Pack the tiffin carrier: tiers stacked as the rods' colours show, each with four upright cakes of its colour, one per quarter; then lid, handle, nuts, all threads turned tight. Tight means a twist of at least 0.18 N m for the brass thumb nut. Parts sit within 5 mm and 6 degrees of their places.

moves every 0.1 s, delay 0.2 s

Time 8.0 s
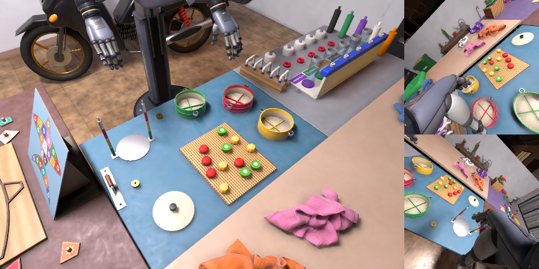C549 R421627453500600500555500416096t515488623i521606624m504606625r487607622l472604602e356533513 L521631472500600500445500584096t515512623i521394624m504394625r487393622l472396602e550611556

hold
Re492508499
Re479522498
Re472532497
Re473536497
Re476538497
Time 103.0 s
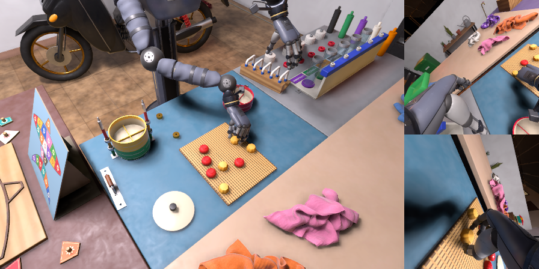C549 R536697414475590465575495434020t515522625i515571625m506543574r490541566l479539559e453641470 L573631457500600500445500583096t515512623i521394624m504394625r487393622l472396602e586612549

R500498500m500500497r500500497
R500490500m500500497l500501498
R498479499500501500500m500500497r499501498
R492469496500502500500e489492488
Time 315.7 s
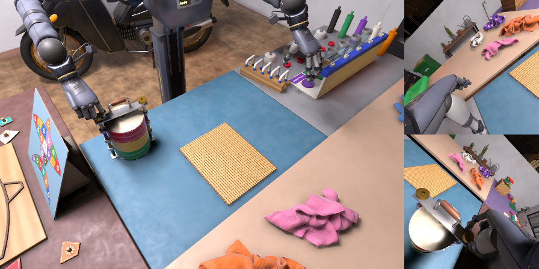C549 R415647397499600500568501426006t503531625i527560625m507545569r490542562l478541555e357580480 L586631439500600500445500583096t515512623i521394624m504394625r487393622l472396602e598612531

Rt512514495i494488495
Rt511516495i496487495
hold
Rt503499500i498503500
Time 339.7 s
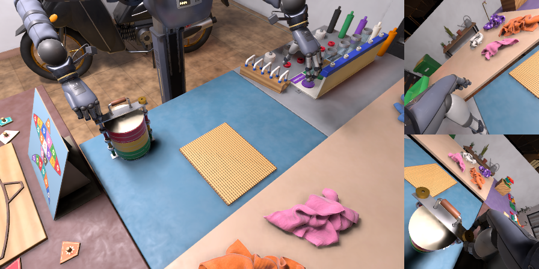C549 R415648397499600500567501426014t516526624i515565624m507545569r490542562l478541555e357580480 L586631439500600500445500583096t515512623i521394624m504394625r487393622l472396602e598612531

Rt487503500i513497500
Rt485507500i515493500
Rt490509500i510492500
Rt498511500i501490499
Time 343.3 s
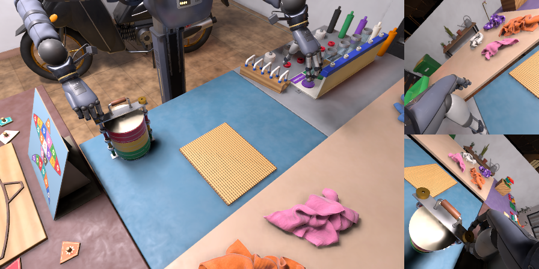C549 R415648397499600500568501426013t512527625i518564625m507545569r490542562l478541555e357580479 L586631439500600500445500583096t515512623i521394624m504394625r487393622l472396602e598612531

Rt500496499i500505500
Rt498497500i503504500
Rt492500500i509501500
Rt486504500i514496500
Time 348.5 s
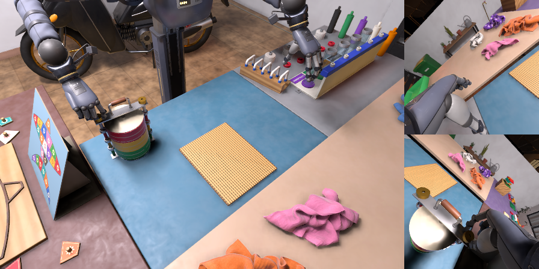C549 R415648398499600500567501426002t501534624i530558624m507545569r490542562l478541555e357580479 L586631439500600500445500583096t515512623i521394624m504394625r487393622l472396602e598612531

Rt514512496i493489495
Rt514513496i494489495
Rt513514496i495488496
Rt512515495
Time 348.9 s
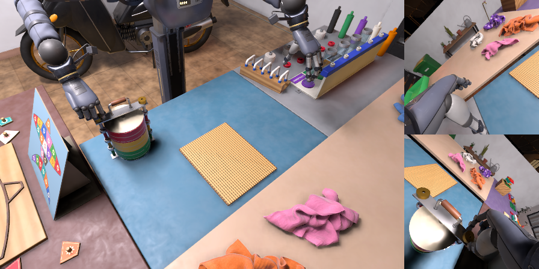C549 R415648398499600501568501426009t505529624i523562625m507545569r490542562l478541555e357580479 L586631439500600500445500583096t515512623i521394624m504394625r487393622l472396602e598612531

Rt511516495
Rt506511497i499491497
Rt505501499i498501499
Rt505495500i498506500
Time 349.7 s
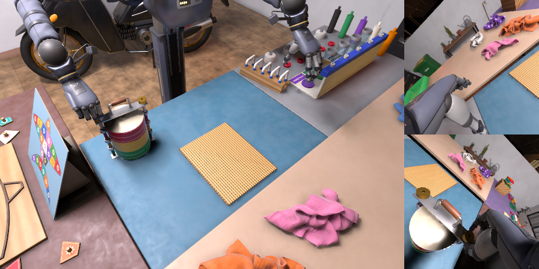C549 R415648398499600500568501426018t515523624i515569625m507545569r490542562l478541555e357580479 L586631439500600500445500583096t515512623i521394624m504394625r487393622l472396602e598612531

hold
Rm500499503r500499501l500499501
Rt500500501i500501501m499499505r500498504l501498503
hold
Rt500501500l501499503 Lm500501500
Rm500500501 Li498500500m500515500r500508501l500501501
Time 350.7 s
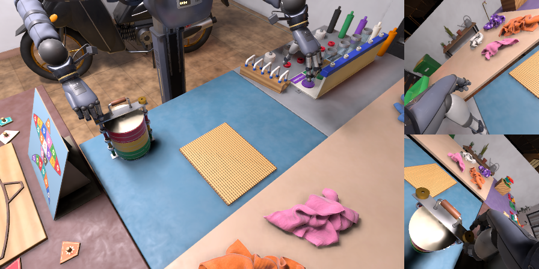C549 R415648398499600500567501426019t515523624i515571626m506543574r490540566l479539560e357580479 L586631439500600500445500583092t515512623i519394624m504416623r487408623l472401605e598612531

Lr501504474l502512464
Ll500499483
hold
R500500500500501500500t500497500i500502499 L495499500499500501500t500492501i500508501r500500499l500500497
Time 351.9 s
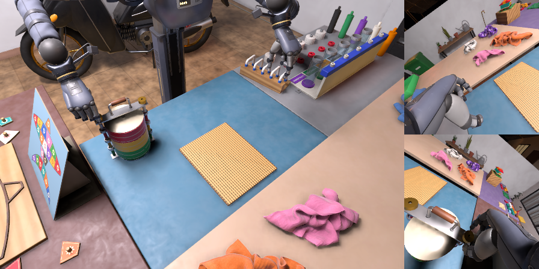C549 R415648398510599504549499413023t515520624i515574625m506543574r490540566l479539560e357580482 L565630436487599491445500583039t515491624i515416625m506457575r490460567l478461560e593617525

R498500500503515490500 L448498495494500510500t500492499i500510499m500499500l500499500
R498500500502514488500 L448498494494500510500t500499500i499500500
R497501501502514488500 L447499494494501510500t500501500i500497500
R497501501501513487500 L447499494494501510500m500501501l500500501
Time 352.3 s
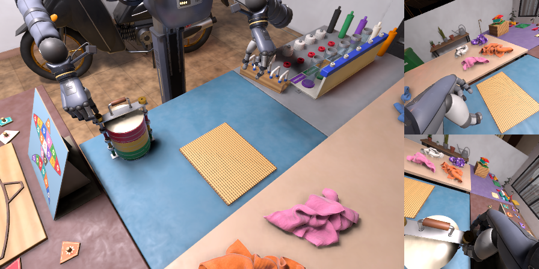C549 R414647398523597506527499404023t515520624i515574625m506543574r490540566l479539560e356578484 L541628433473595482445500583030t515484624i515424625m506456574r490460566l479461559e585622518

R498501501501513487500e497502509 L448499494493500510500i500498500e475511487
R498500501501512487500 L448500494493500509500
R498501501501511486500 L447501494494500510500
R497502501501508484500 L447502494494500510500e471512490
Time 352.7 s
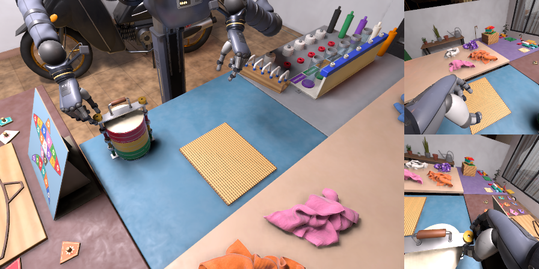C549 R414648398542591501507498400023t515520624i515574625m506543574r490540566l479539560e355578488 L518627429459588474445500584032t515485624i515421625m506457575r490460566l479461560e574627512

R496502501500505483500 L448502494494501510500e480501489
R496502500499503482500 L448503494494501510500e488489486
R497503500498502482500 L448504494493500510500e490483484
R499503501498501483500 L448507495494500510500e487482484
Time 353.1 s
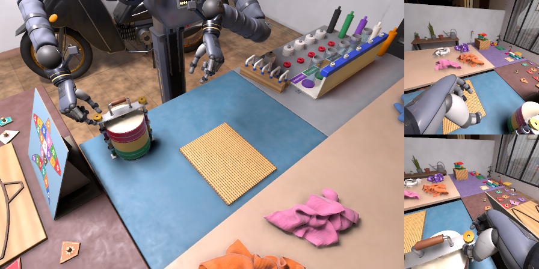C549 R414648398562579496494500400023t515520624i515574625m506543574r490540566l479539560e354582492 L495628426447578466446500584032t515485624i515421625m506457575r490460566l478461560e562630507

R500502501499500485500 L448508495494500510500e483483484
R500502500499500488500 L449511494494500510500e479484484
R499501500499501492500 L451515494494500509500e475488486
R499500500499501495500 L457519495495500508500e473501493
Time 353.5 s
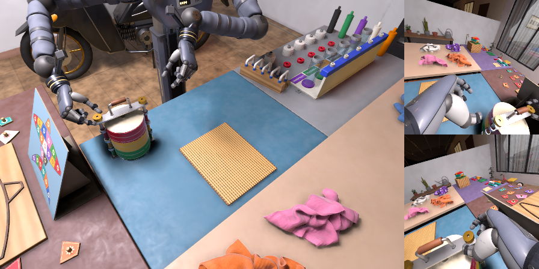C549 R413648398579561494492500400023t515520624i515574625m506543574r490540566l479539560e354600499 L471630423437566460446500584032t515485624i515421625m506457575r490460566l478461560e556623500

L466523496496501507500e474514500
L478524498497500505500e480521506
L491521499e488519508
L498514500e495513506
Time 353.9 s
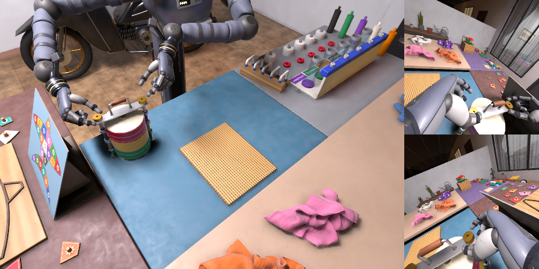C549 R413649398584553492491500400023t515520624i515574625m506543574r490540566l479539560e355606501 L452638420429555455447500585032t515485624i515421625m506457575r490460566l478461560e545623496

L501507500
L501503501
hold
L500500500
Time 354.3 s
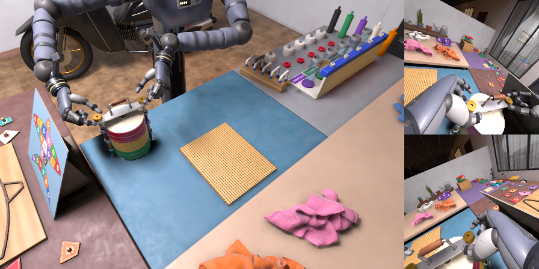C549 R413648398584554492491500400023t515520624i515574625m506543574r490540566l479539560e355606501 L450644420428553454446500584032t515485624i515421625m506457575r490460566l478461560e542628498

hold
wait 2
Rt500505500i500495500 L500503501t500494500i500505500
L500506501
R501501500t500505500i500495500 L500508501i500505500
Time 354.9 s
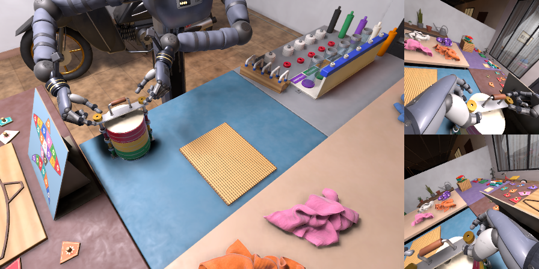C549 R413648398584554492491500400023t515521624i515574625m506543574r490540566l479539560e355606501 L450644420429553454446500584031t515485624i515421625m506457575r490460566l478461560e542629498

R501501500500499499500t500504500i500495500 L500508500500501500500t500496500i500505500
Rt500499500i500495500 L501507500t500496500i500505500
Ri500495500 L501505500t500496500i500505500
R500500500t500501500i500499500 L500503500t500496500i500505500
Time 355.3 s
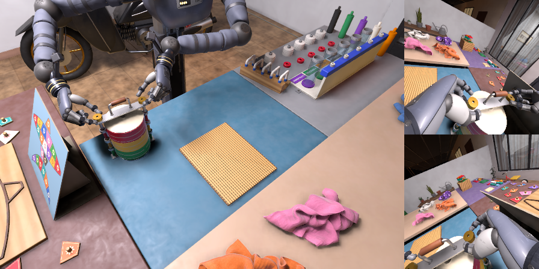C549 R414649398585553493492500400015t515525624i516567626m506543574r490540566l479539560e355607501 L449648420428553455447500585021t515479624i515428625m506457575r490460566l478461560e542630499

Rt501517496i502485495m500500499r500500499l500501499 Lt500496500i500505500
Rt503532489i505470487m500500497r500500497l500500497 Lt500495500i500505500
Rt504542481i507461478l501500497 Lt499500500i500505500
Rt505540481i508462479m500500497r500500497l501501497 Lt500492498i501509498m500500499l500500499
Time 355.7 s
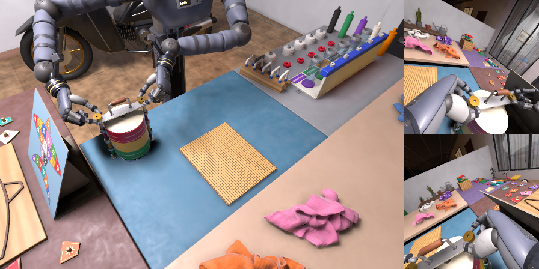C549 R414649398585553493492500400013t515526624i516564625m506543574r490540565l479539559e355607501 L450649420428553455447500585015t515474625i515433626m506457575r490460566l478461560e542631500

Rt505541481i508461479m500500497r500500497l501501497 Lt502475492i504524491m500500497r500499498l500500498
Rm500500497 Lt504461483i507536482r500500497l501500497
Rm500500497r500500497l500500498 Lt505459480i508538479m500500497r500500497
Lt505458479i508539478m500500497r500500497l501499497
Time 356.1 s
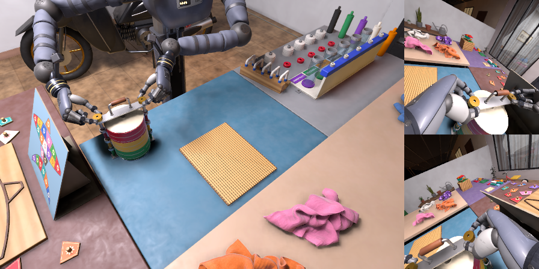C549 R414649398585553493492500400011t515527624i515564625m506544570r491540561l479540555e355607501 L450649420428553455447500585012t515473624i515436625m506457573r490460564l478460559e542631500

Rm500500497r499501497l500500498 Lt505459480m500500497r500500497
R500500500500501500500 Li508540478m500500497r500500497l500500498
R500500501500505500500m500500497l500501498 L501499500500504500500m500500497r500500497l500500498
R500500502500510500500 L501499499500509500500
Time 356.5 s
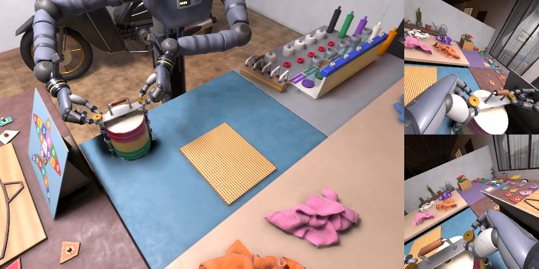C549 R414649398585553493492500400011t515527624i515564625m506544566r490541558l479540553e355607501 L449649420428553455447500585011t515472624i515436625m507457569r490460561l479460555e542631500

R500500502500512500500m500501498r500501499l500501499 L502499498500512500500m500500497r500499498l500499498e515488496
R500500502500512500500 L502499498500512500500
R500500501500512501500 L501499498500512500500m500500497r500499498l500499498
R500500501500513501500i508460478r500502499l500501500 L501499498500512500500
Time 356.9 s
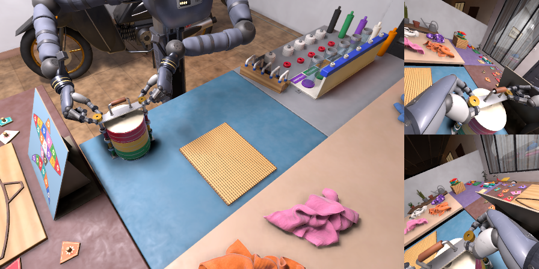C549 R414649398583553481478500402011t514528624i516564625m506544563r490542557l478541551e354603503 L450649420423553465458500591011t516472624i515436625m507456566r490459558l478459553e545629499

R500500501500513500500 L501499498500513501500
R500500501500513499500 L501499498500513501500m500499499r499498499e508489497
R500500501499513500500 L500499499501512500500e506491498
R500501501499512500500 L500499499500511500500e505489496
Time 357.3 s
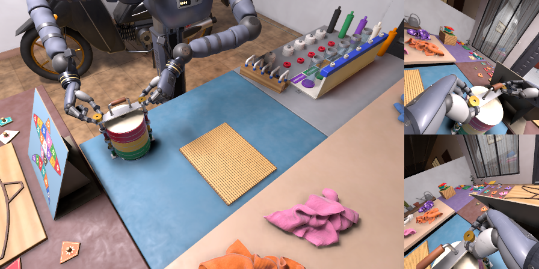C549 R414649398578553467461500408011t514528624i515564625m506545563r490543556l478542551e353589500 L450649419418553479475500597011t516472624i515436625m507456563r490459556l478458551e550623497

R500501501500508500500 L500499500500508500500
hold
hold
hold
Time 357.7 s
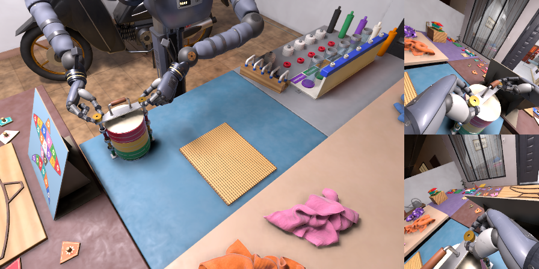C549 R414649399573553457449500414011t513528624i515564625m506545563r490544556l478542551e354580495 L450649419416553489487500599011t517472624i515436625m507456563r490457556l478458551e552620496

R500500499499505500500 L499500502501505500500e502492498
R500500500499509500500 L499499501501509500500
R501501500500510501500 L498500501500511500500e501473491
R501501500500510501500t509539481 L499499500500510500500
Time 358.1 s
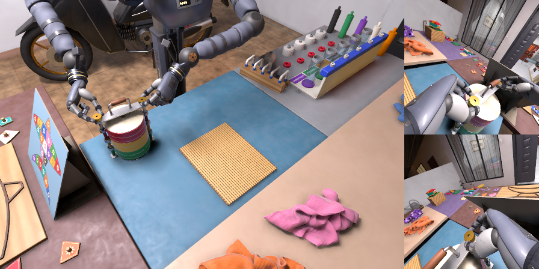C549 R414649399571553454446500416011t513528624i515564625m506545563r490544556l478542551e354580494 L450649419416553492491500600011t517472624i515435625m507456563r490457556l478458551e552618496

L500499501
R500501499500503500500 L500499501
hold
hold
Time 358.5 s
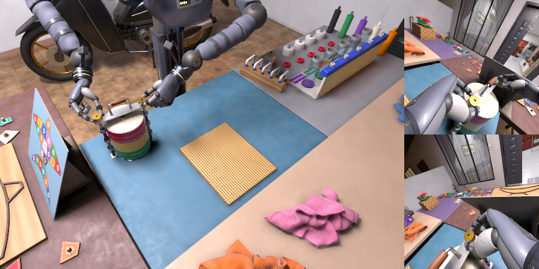C549 R414649399566553447437500422011t513529623i516565625m506545563r490544556l478542551e355578491 L450649419415553500500500600011t517472624i515436625m507456563r490457556l478458551e552609493

R500500498t506530488i505468485 L499498503t501468487i506532486e501498500
Rt502511498i501488497 Lt500488497i502512497e501500500
R500499499t500499500i499501500 L499497503t500501500i500499500e501500500
R500498499t500499500i499502500 Lt500502500i500498500e501500500
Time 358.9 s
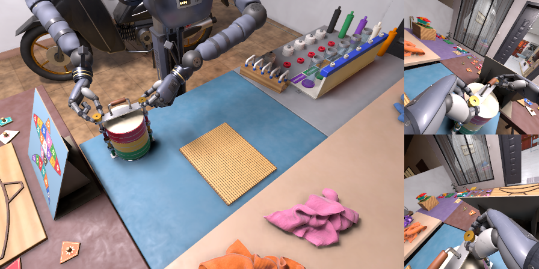C549 R413649399566553447437501422011t513528623i517564625m506545563r490544556l478542551e355577491 L450649418415553500500500600012t517472624i515436625m507456563r490457556l478458551e552609493

Rt501498500i500503500 L499497503t500502500i500497500
R501498500t501497500i500504500 L499498502t500504500i500497500e500503501
R501494500t502492500i500509500m500499505r500498503l501498503 L500494501t500509500i501491500m500501505r500502504l500501501e501504502
R501489500i500507500m500498507r500499503l500499503 L501489501t499507500i500491500m500501506r500501504l501502505e502502501
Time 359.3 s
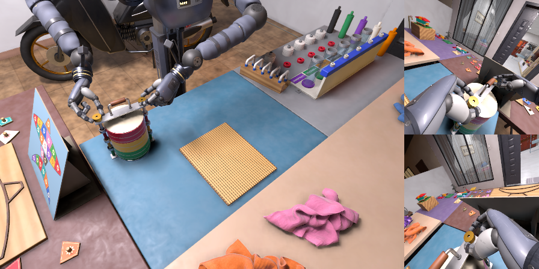C549 R413648399565553446437500423017t513525624i515567626m506545563r490544556l478542551e355577491 L450648419415553501501500600017t516475625i515431626m507456563r490457556l478458551e552610493

R500481501t502496501m500499507r500498506l500499504e501486507 L503480502i500496500m499499507r500502507l500501504e506502502
R498473503m500500506r500499503l500499502e503474509 L507472505t499501500i500501500m499500506l500501502e511499503
R493467509l501498504e506465516 L516471510m500500505r500499503l500500502
R488465513r500500502e508461523 L524474515r500500502
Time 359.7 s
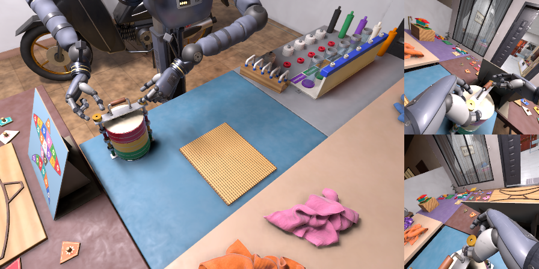C549 R413642399565553446437500423026t515518624i515575626m506543570r490541561l478541555e355574492 L450641420415553501501500600028t516482625i515423626m506456570r490459562l478460555e553611494

R486469515499500500500m500500501e510463525 L527479518r500500502
R487474514r500500502l500500502e511469522 L526482517500501501500m500500501l501500502
R489481511r500500502e509476519 L521487513r500500502
R492487507r500500502e507483513 L515490509
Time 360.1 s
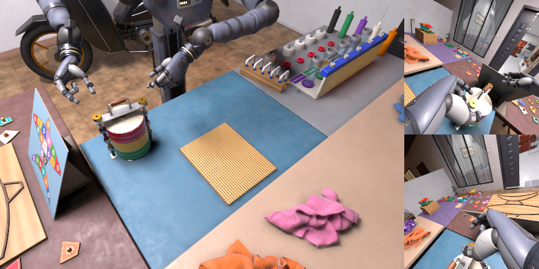C549 R408629404565553446436500423026t515518625i515575626m506543574r490541563l479539558e358558501 L460631426415553501501500600027t515482625i515425626m506456574r490459565l478460557e564608497

R496494503 L507496505l500500501
Rr500499501
Rr500499501 L499500500l500501501
R499500500
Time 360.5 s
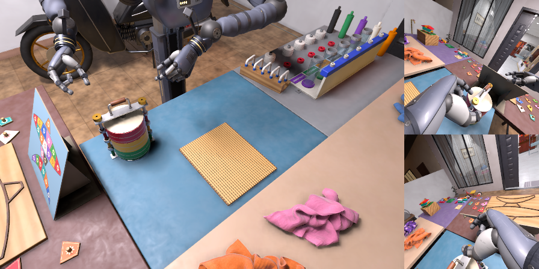C549 R405624407565553446437500423026t515518625i515575626m506543574r490541565l478539559e361551506 L465627430415553501502500600027t515482625i515425626m506456574r490459566l479460559e572606501

hold
hold
hold
hold
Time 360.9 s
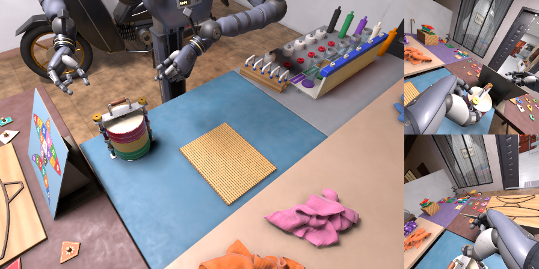C549 R405624407565553446437500423026t515518625i515575626m506543574r490540566l478539559e361551507 L465627430415553502502500600027t515482625i515425626m506456574r490459567l478461560e572606501

hold
hold
hold
hold
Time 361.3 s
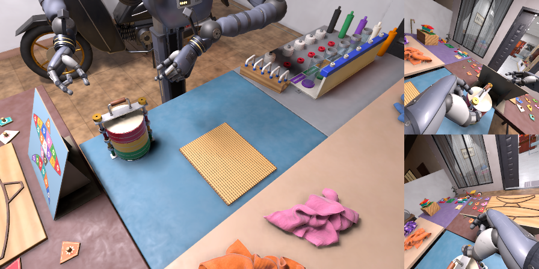C549 R405624407565553446436500423026t515518625i515575626m506543574r490540566l478539559e361551507 L465627429415553502502500600027t515482625i515425626m506456574r490459567l478461560e572606501

hold
hold
hold
hold
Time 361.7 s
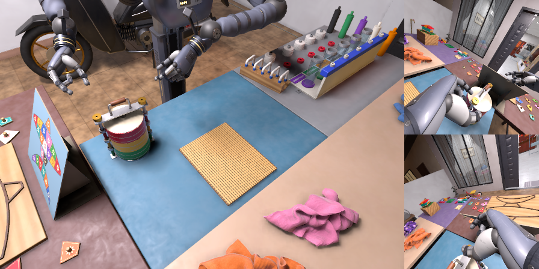C549 R405624407565553446436500423026t515518625i515575626m506543574r490540566l478539559e361551507 L465627430415553502502500600027t515482625i515425626m506456574r490459567l478461560e572606501

done
